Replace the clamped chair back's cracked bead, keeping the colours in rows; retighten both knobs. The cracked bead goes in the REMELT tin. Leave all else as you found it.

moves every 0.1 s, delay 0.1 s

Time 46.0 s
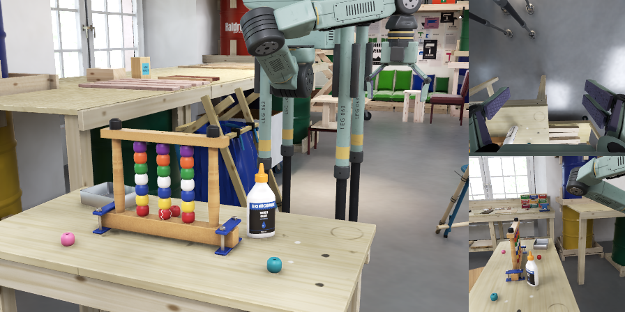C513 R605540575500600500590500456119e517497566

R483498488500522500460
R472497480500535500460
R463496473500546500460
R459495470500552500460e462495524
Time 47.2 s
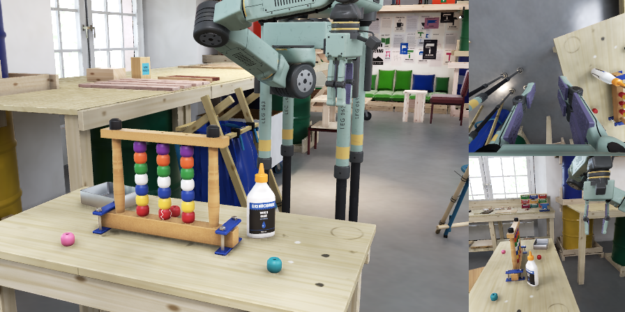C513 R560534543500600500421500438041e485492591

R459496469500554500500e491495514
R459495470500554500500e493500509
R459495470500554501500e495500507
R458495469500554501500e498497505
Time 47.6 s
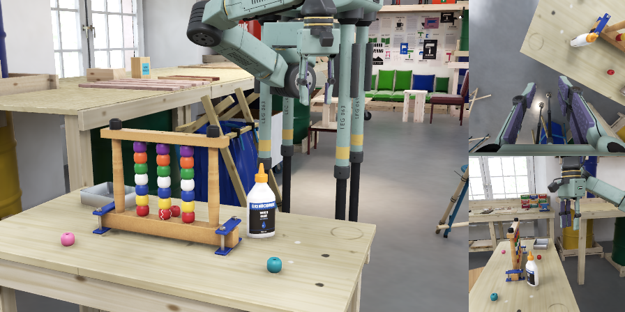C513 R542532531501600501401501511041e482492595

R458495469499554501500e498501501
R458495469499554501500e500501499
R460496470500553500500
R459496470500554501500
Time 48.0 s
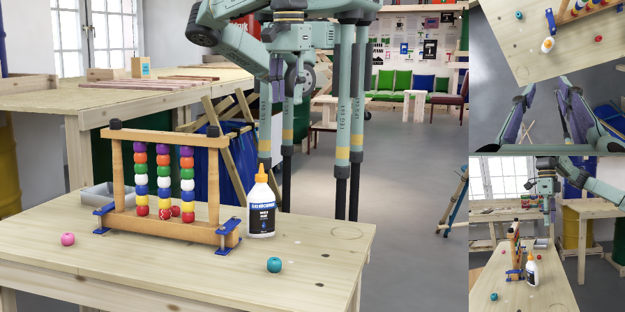C513 R524530518501600501438500578041e482491595

R459495470499554501500
R460495469499553501500
R460495469499553501500
R460495469500553501500
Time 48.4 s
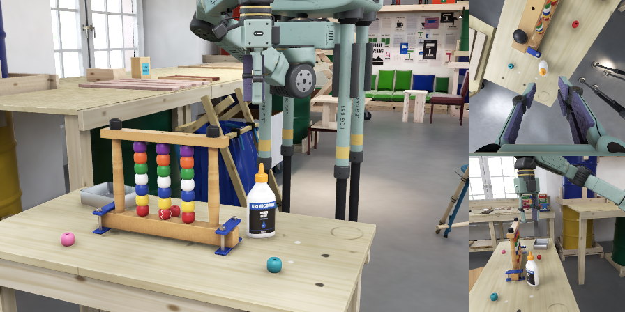C513 R507528505500600501511499599041e487489591

R461496470499553500500
R463500472499553501500
R469506476500550501500
R483514485500539501500
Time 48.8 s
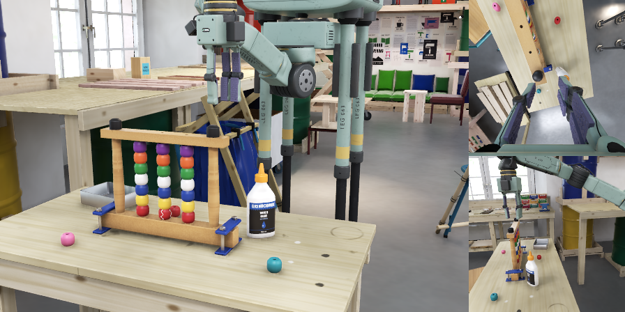C513 R491528495501600501577499564041e496492581

R495519494499526501500
R500514499499513501500
R500506500
hold
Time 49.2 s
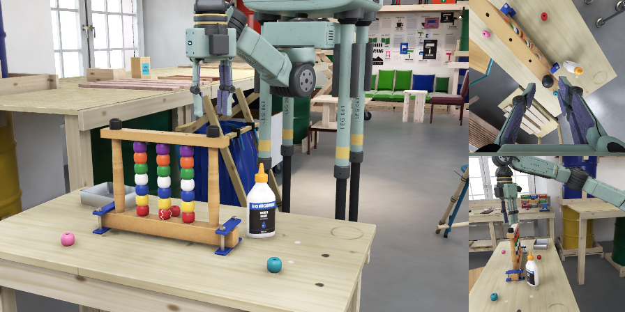C513 R489534493500600500590500544041e494493581

hold
R502510500500506500500
R502520500500511500500
R501524500500510500500
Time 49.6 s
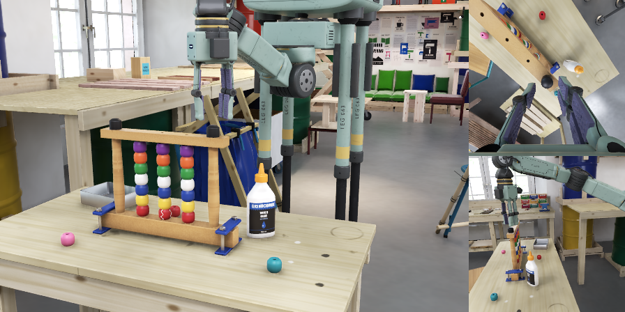C513 R490538493500600500593500537041e493494582

R500520500500507500500
R501511500500504500500
hold
hold
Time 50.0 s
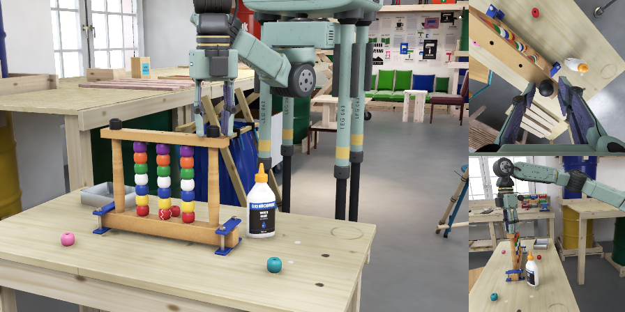C513 R490543493500600500595500530041e491496582

R500500500500500500460
hold
hold
hold
hold
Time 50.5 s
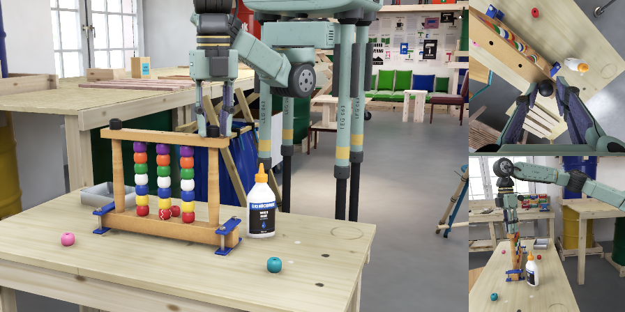C513 R490543493499600500595501530026e491496582

hold
hold
hold
hold
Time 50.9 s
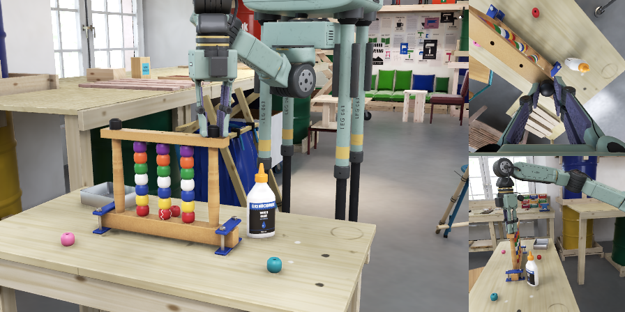C513 R490543493499600500595501530024e491496582

hold
R501500501500475499500
R501500501500450499500
R501500500500438499500
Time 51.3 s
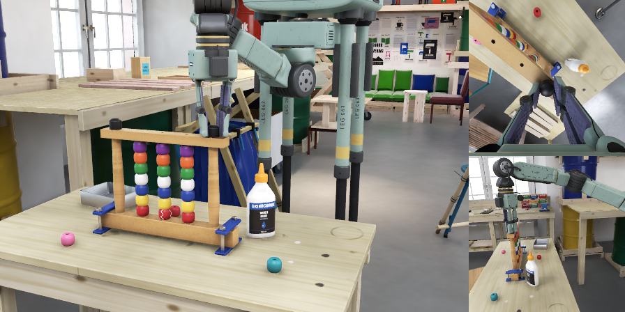C513 R490543493500600500587501550024e490497583

R501500500501436500500
R501500500501438500500
R500500500501437500500
R500500500500437500500
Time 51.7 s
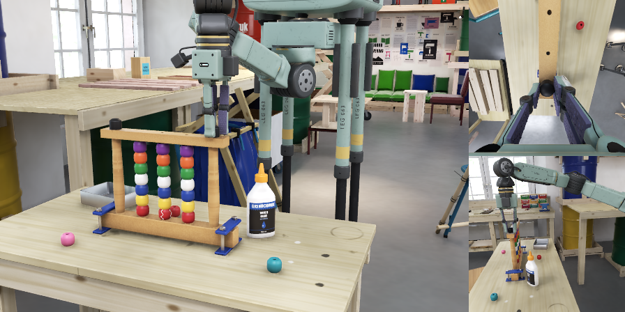C513 R490543493500600500514500599024e489499582

R500500500500438500500
R500500499501438500500
R500500499501438500500
R500500499500437500500
